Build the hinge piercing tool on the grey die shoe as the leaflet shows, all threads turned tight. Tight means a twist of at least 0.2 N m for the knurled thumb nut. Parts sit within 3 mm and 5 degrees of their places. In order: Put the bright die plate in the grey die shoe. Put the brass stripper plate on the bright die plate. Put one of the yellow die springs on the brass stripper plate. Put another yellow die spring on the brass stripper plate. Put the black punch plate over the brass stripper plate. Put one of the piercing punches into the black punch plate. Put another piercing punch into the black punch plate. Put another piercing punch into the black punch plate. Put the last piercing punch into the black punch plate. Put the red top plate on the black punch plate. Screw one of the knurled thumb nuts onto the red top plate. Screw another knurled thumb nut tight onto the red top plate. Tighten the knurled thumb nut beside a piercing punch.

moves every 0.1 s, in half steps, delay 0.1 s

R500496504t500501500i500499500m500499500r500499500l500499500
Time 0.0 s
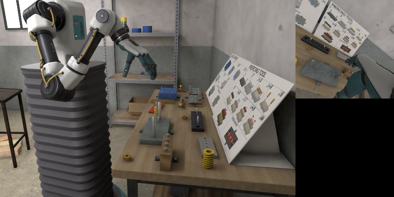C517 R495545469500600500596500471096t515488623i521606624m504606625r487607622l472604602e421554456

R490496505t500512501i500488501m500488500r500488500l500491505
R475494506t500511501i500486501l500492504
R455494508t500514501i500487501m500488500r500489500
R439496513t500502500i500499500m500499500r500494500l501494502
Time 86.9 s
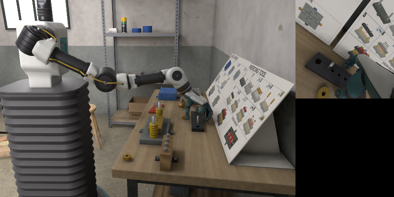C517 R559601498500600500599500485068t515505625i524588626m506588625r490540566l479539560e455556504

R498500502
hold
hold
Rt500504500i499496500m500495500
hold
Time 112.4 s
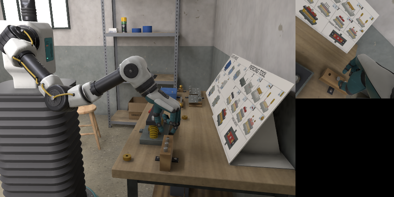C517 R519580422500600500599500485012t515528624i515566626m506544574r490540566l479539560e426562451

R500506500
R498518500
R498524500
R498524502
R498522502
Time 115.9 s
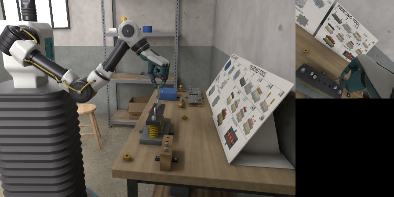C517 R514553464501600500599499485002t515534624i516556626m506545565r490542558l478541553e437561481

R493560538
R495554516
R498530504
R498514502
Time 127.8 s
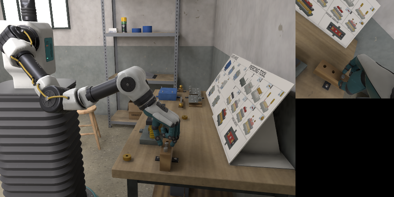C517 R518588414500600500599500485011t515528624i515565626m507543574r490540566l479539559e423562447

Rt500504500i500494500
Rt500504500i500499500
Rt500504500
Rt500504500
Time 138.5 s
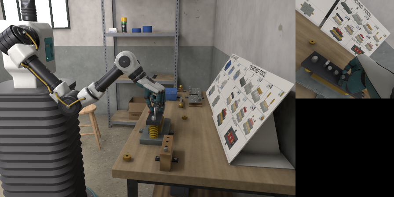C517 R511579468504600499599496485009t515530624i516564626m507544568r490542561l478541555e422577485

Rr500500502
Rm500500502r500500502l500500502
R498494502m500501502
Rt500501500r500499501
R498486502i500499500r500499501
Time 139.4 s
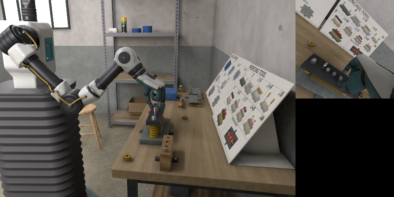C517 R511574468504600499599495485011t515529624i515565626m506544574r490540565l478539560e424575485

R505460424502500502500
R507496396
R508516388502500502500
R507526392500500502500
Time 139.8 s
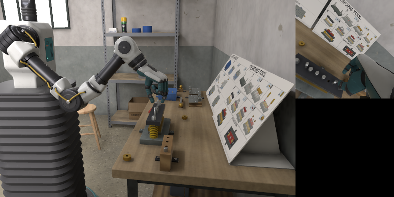C517 R513566454503600500599497485012t515528624i515565626m506544574r490540566l478539560e428570470

R509528394
R509530394500500500500
R507528392500500502500
R507528394
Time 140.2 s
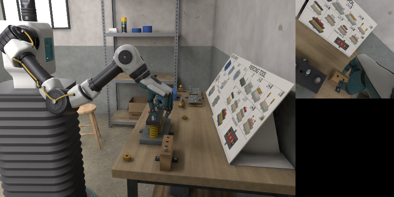C517 R515573431501600500599499485012t515528624i515565626m506544574r490540566l478539560e424565453

R506526404
R505522420500502500500
R503516444
R503508468498500500500
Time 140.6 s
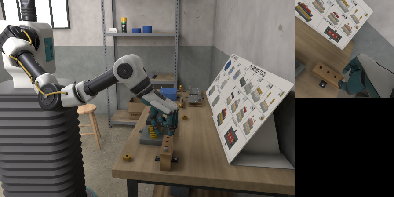C517 R516579411500600501599500485012t515528624i515565626m506544574r490540566l478539560e424558443

hold
hold
hold
hold
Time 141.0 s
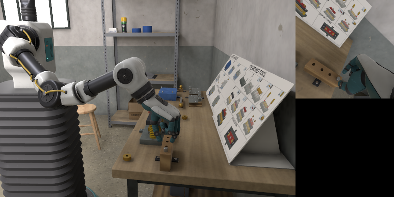C517 R517581406500600500599500485012t515528624i515565626m506544574r490540566l478539560e425556442

hold
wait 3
R498504502
R498516502
R496524502
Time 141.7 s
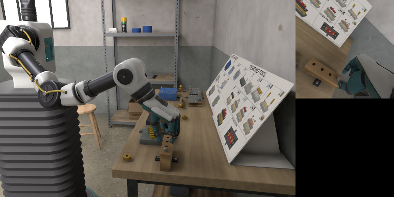C517 R517582407500600500599500485012t515528624i515565626m506544574r490540566l478539560e425557443

R498522502500500498500
R498518502
R498516502
hold
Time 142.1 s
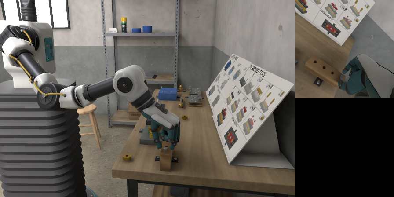C517 R517587406500600500599500485012t515528624i515565626m506544574r490540566l478539560e424559443

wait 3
R498496502
Rt500505500i501494500
hold
Rt500505500i501493500
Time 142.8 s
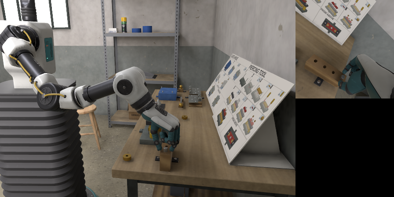C517 R517588406500600500599500485010t515529624i516564626m506544574r490540566l478539560e423559443

Rt500504500i500494500
Rt500504500i500494500
Rt500501500i500497499
Rt500505498i501493497m500500499r500500499l500500499
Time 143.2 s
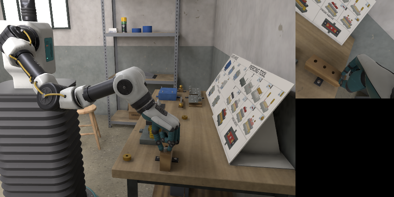C517 R517588406501600500599500485003t515533625i516558627m506544574r490540566l478539560e423559443

Rt500507497i501491496m500500497r500500497l501500497
R496488502t500509497
R496474502m500500497r500500497l501501497
R496456502t501508498m500500497r500500497l501500497
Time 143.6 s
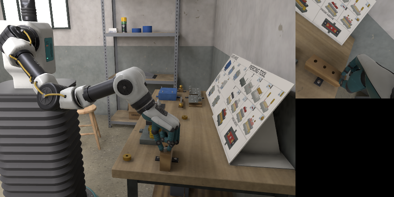C517 R517588406500600500599500485002t515534624i516557625m506544572r490540564l479539557e423559443

R498446502m500500497l500500498
R497432508i501492498m500500497r500500497l500500498
R497420516
R495412534m500500497r500501498l500501498
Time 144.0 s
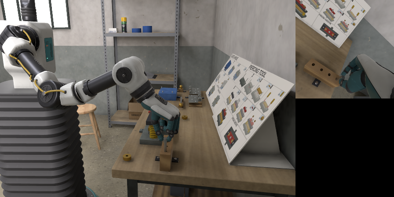C517 R517578407501600500599499485002t515534624i516557626m506544569r490540560l479539555e425556442

R493416558
R489432579
R488448593m500500498r500501499l500501499
R487462603
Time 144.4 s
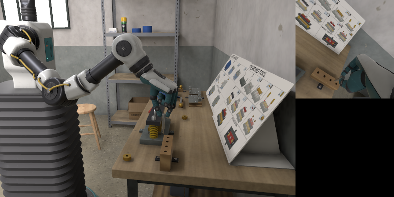C517 R516562417501600500599499485002t515534624i516556626m506544566r490541558l479540553e428555445

R487470607
R487474607
R487474607
R487480607
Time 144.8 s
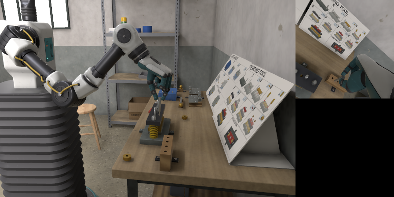C517 R514556437501600500599499485002t515534624i516556626m506544564r490541558l478541552e431560457

R487488607
R488510591
R490538563
R493552532
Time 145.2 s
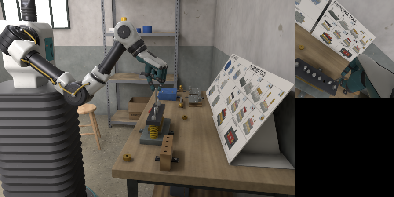C517 R511555458501600500599499485002t515534624i516556626m506544564r490541558l478541552e434564474

R497546512
R498528502
R498510502
hold
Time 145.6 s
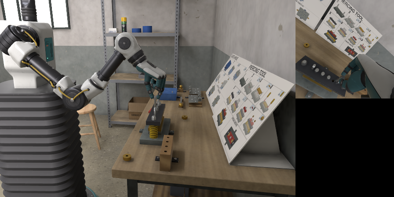C517 R511564462500600500599500485002t515534624i516556626m506544564r490541558l478541552e430569478

hold
hold
hold
R500498504500500498500
R500498504498500496500
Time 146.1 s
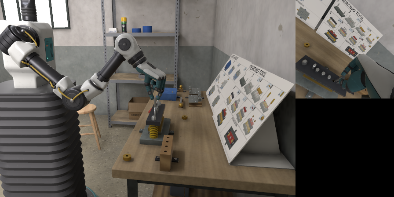C517 R511564462500600500599500485002t515534624i516556626m506544564r490541558l478541552e430569478

R497500506498500496500
R498500504
R498502504
R498502502
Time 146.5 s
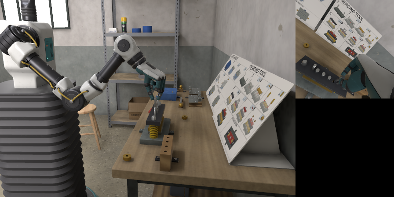C517 R511565462503600500599497485002t515534624i516556626m506544564r490541558l478541552e429570479

R498504502
R498504502
R498506502
R498508502
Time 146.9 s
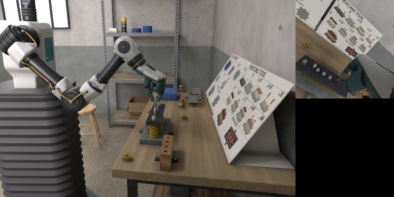C517 R511566462503600500599497485002t515534624i516556626m506544564r490541558l478541552e428571478

R498508502
R498508502
R498508502
R498510504
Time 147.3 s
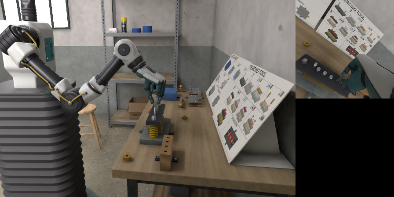C517 R511569462503600500599497485002t515534624i516556626m506544564r490541558l478541552e427572478

R498510504
R500508502
R500508502
R498508502
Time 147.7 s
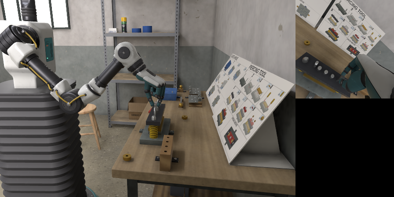C517 R511571462503600500599497485002t515534624i516556626m506544564r490541558l478541552e426573479

R498508504
R498508502
R498508502
R498508502
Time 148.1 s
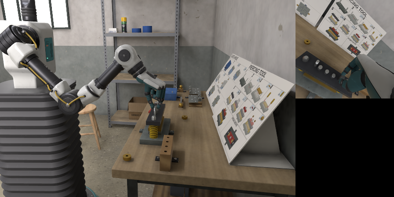C517 R511574462503600500599497485002t515534624i516556626m506544564r490541558l478541552e425574479

R498508502
R498508502
R498506502
R498504502
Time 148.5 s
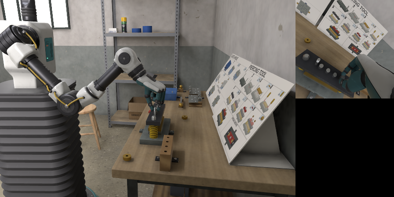C517 R511576462503600500599497485002t515534624i516556626m506544564r490541558l478541552e424575479

R498504502
R498504504
R498504504
R498504502
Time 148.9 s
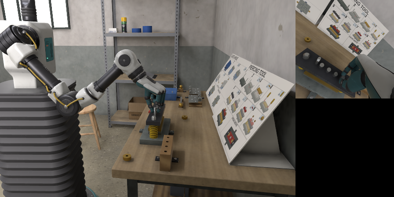C517 R511578462503600500599497485002t515534624i516556626m506544564r490541558l478541552e423576479

hold
hold
hold
Rt501506499i501493498r500501500
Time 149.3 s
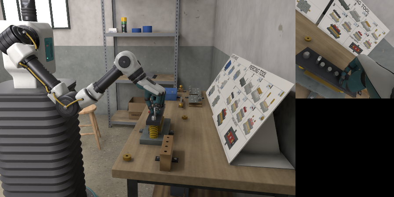C517 R511579462502600500599498485002t515534624i516556626m506544564r490541558l478541552e422577479

Rt500502500i500498500
Rt500499500i500501500r500499500
Rt500497500i500503500r500499500
Rt500495499i499505499
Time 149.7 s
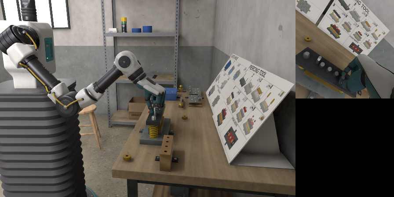C517 R511579462503600500599497485003t515533625i516557627m506544564r490542558l478541552e422577479

Rt500485500i499517499m500499504r500500503l500499503
Rt500490500i499514499m500500504r500499504
Rm500500503
Ri500502500m500500506r500500502l500500502
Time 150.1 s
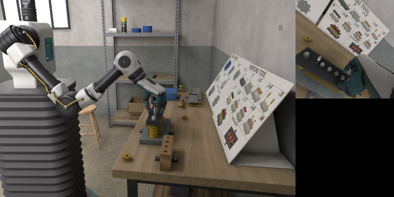C517 R511579462503600500599497485021t515521624i515571625m506543567r490541560l478540554e422577479

Rr500500502
Rm500500505l500500502
Rr500500502
Rr500500502l500500502
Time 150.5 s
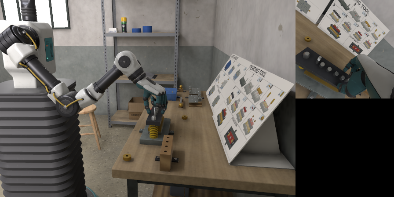C517 R511579462503600500599497485023t514521624i515573625m506543574r490540563l478540557e422577479

R498494504r500500503l501499503
R498490504
R498480502
R498468502
R498450502
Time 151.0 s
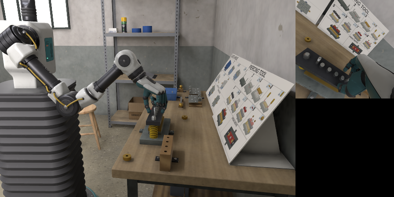C517 R511577462503600500599497485023t514521624i515573625m506543574r490540566l479539560e423576479

R498440502
R498446502
R498460502
R498478502
